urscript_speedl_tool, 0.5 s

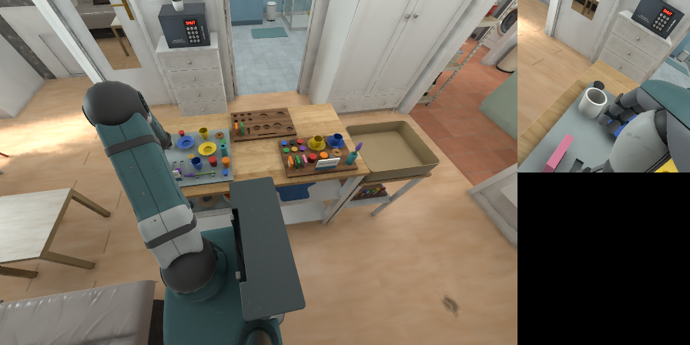R -450 709 607, -25 97 -2, -16 -2 99, 59, tips 15 10 124, 21 84 126, 4 84 126. Base. Head -100 56. Camera 1641, 0 82 57, 100 0 0

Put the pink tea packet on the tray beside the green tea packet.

speedl(in_tool([0.000, 0.000, 0.000, 0.00, 0.00, 0.00]), a=5)
rq_move(99)
set_thumb([0.000, 0.000, 0.000])
set_index([0.000, 0.000, 0.000])
set_middle([0.000, 0.000, 0.000])
set_base([0.068, 0.000, 0.000])
set_head([0.00, 0.00])
